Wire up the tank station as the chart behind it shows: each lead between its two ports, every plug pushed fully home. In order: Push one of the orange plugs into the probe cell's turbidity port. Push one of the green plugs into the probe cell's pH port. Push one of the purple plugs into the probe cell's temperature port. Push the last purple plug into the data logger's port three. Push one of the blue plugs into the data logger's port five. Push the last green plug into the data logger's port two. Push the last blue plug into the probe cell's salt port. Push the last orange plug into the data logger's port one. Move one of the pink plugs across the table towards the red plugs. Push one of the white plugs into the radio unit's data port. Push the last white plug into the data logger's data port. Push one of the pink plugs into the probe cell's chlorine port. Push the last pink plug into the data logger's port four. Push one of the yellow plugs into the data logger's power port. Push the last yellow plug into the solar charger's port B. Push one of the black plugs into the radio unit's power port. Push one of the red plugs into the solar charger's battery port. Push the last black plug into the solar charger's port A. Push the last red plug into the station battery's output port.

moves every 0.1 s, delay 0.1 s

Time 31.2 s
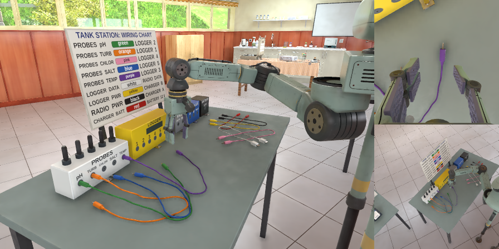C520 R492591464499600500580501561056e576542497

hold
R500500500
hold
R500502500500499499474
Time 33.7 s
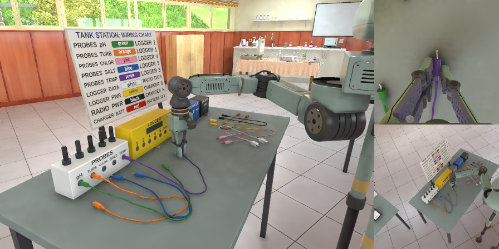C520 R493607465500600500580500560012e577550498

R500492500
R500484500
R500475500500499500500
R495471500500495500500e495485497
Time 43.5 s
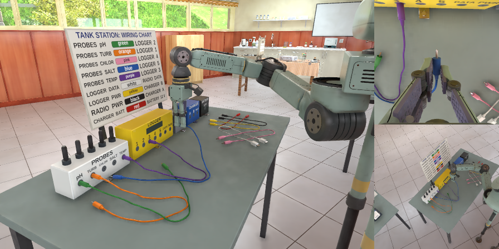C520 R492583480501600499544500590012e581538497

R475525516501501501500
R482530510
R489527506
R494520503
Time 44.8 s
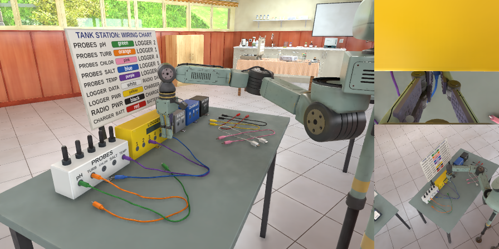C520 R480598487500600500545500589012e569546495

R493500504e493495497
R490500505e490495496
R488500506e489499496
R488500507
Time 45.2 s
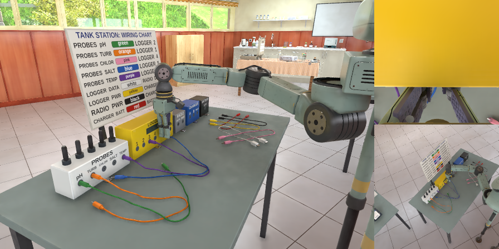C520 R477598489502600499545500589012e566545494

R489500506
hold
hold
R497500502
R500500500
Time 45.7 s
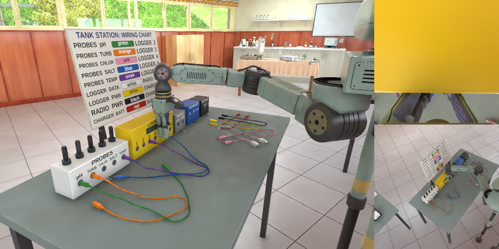C520 R476598489500600500544500590012e565546494

R501500500
hold
hold
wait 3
R501500500
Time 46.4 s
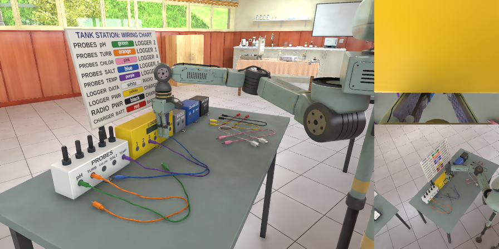C520 R476598489500600500545500589012e566546494

hold
hold
R501500500500500500512
hold
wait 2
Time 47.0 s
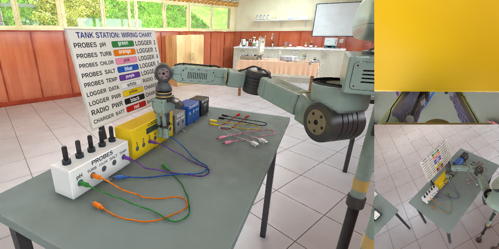C520 R476598489500600500545500589020e566546494

hold
hold
R502497499
R505491498
R509485491500501500500
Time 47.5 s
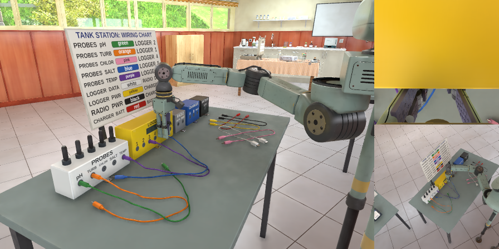C520 R477597489500600500545500589024e567546494

R512481481500504500500
R510482467500509500532e506488500
R506490453500514499500e498488497
R502497442500517499500e491491495
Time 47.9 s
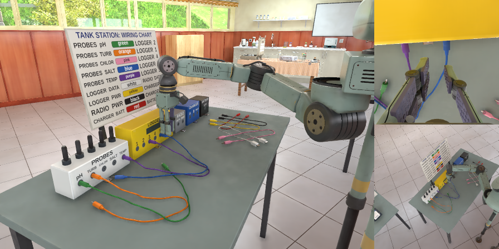C520 R481590478499600500554500584027e570542495

R500500436500519500500e485493493
R500501435499520500500e481493491
R500504439499519500500e478493489
R500506451499515500500e480496490
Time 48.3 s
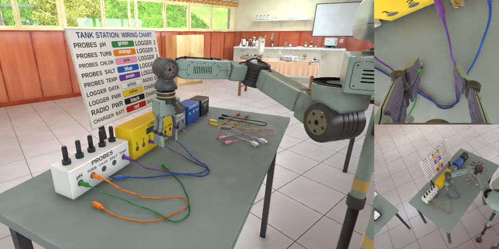C520 R482590451500600501575500566056e564538492

R500507465499511500500e485500493
R500506482499506500500e492500496
R500503493e497502499
Re500501500
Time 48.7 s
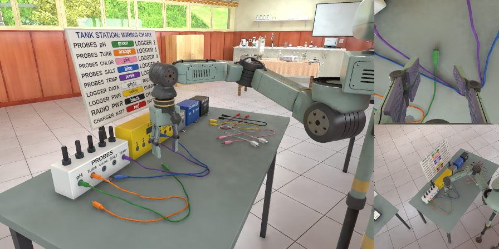C520 R482592438500600501584500555056e557536488

R500500500
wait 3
R499500500
hold
hold
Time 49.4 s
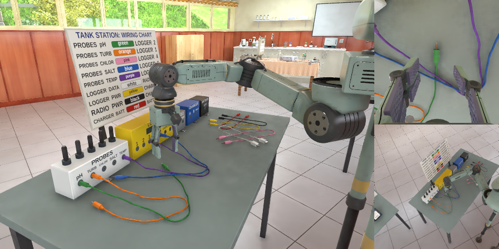C520 R482592438500600500584500555056e557537488

hold
R501504501500501500469
R502508501500502500500
R501515501
R500522500
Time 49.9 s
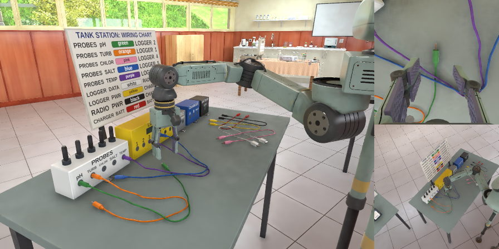C520 R482594439500600500584500554052e558538489

R500525500
R500524500
R501517500e500505501
R501511500
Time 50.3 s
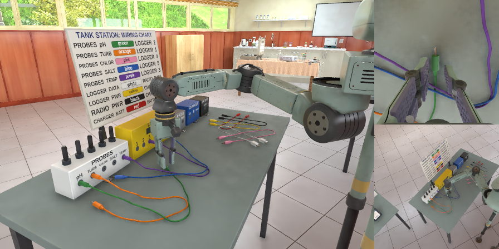C520 R482604439500600500584500554025e557543490

R500505500
hold
hold
R500500499
R501500499500500500490
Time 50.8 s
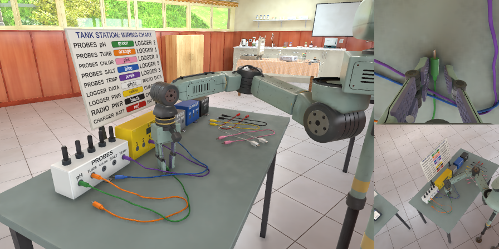C520 R482607439500600500584500554025e557544490

R501500499500500500475
hold
hold
hold
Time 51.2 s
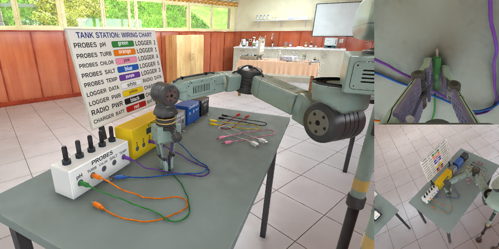C520 R483607438500600500584500554012e557544490

hold
R500499500
R500495500
R500488500
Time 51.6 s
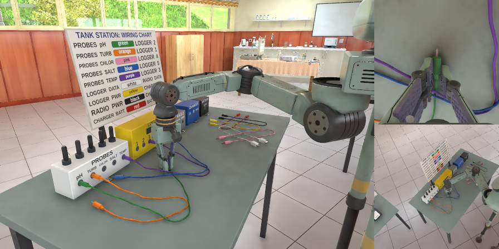C520 R483607438500600500584500554011e557543490

R499477501500499500500
R499469503500497499500
R496471512500490499500
R492479523500483500500e505493501
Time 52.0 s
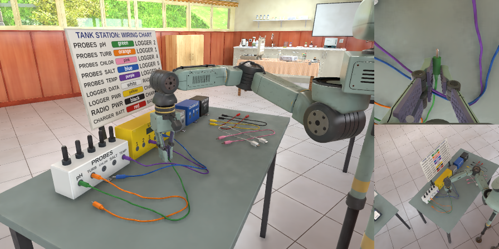C520 R482596439500600500582500557011e558540489

R486490535500475500500e504500502
R480500542500470500500e499507501
R476511539500474500500
R476517531501482500500
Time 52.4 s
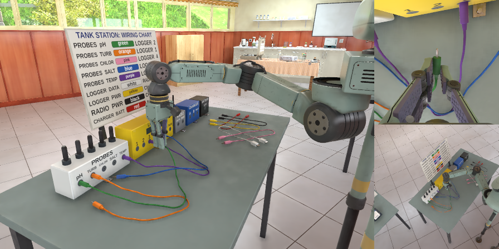C520 R475593455501600499556500583011e558540490

R482515518501491501500
R490510508501497501500
hold
hold
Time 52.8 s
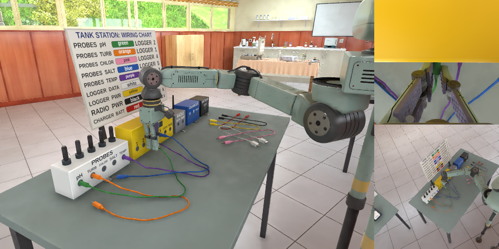C520 R469598461500600500545500589011e555545488

R499500500
hold
hold
R499500500500499500500
R497500501500498500500
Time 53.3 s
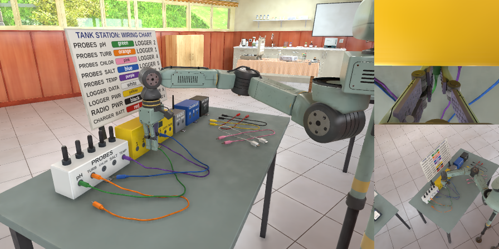C520 R468598461500600500545500589011e554545488

R495500502
R494500503
R493500504
R491500504
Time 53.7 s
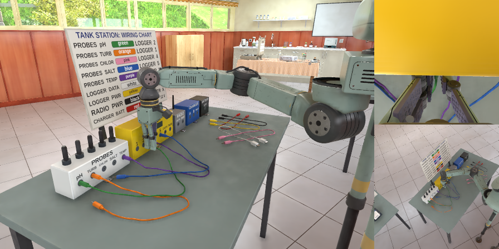C520 R467598462500600500544500590011e553545487

R488500506
R488501506e493497495
R489501506
hold
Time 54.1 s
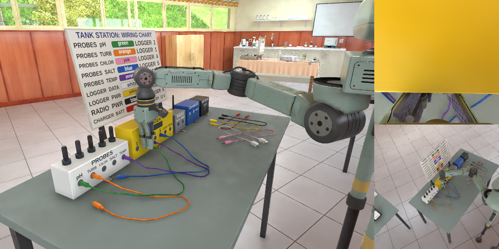C520 R463598464502600499544500590012e550545485

hold
R497500502
R500500500
R501500500
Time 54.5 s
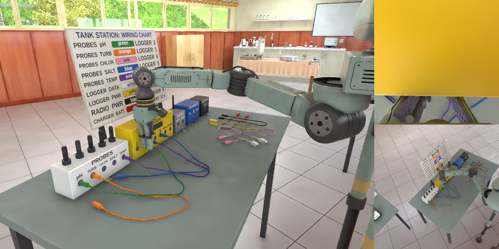C520 R463598464502600499544500590011e550545485

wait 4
R501499500
hold
hold
R501499500500500500513
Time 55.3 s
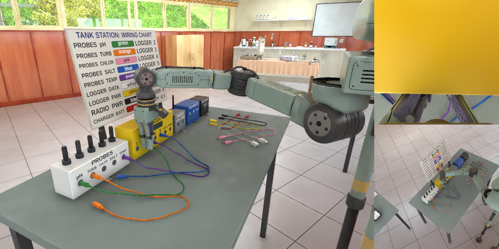C520 R463599464500600500544500590011e551545486

hold
hold
hold
hold
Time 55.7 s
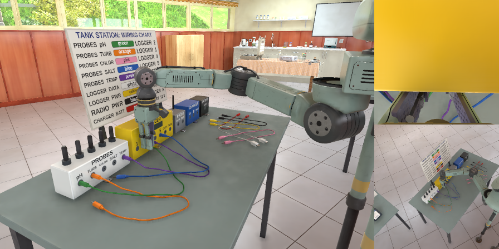C520 R464598464500600500544500590023e551545486

hold
R502498499
R504493498
R506486493500499500500
